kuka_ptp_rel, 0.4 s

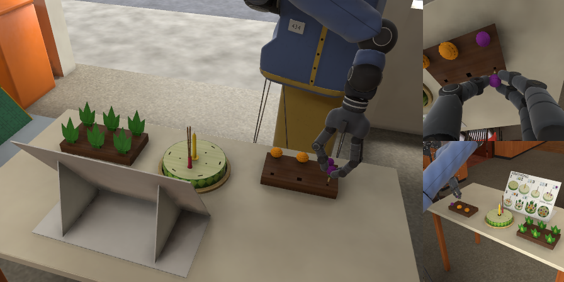R joints 118 -9 -110 102 -67 10 115, 636 267 895, 24 -2 -97, 8 100 0, 12, tips 0 -18 176, 15 18 178, -15 16 178. Torso joints 566. Base. Camera 1451 359 1542, -69 -41 -60, -52 85 2

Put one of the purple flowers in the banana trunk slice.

PTP_REL {A1 0.81, A2 4.07, A3 -0.32, A4 2.16, A5 -1.13, A6 0.64, A7 2.73}
GRIP(0.0)
